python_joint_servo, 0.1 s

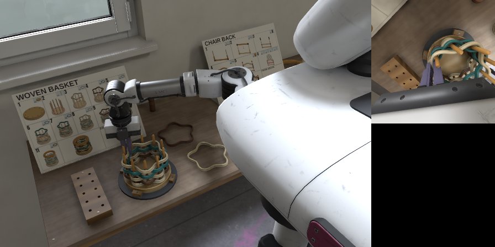R joints 22 98 -95 87 -82 86 -95, 771 207 110, 0 0 -100, -36 -93 0, 5. Torso joints 609. Base. Camera -59 389 813, 72 -36 -59, -47 -88 -5
arm.servo_j([0.386, 1.708, -1.654, 1.520, -1.429, 1.496, -1.655])
arm.gripper.move(0.005)
torso.move(0.609)
base.move(0.000, 0.000, 0.000)

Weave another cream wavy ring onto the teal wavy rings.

arm.servo_j([0.386, 1.708, -1.654, 1.520, -1.430, 1.496, -1.664])
arm.gripper.move(0.023)
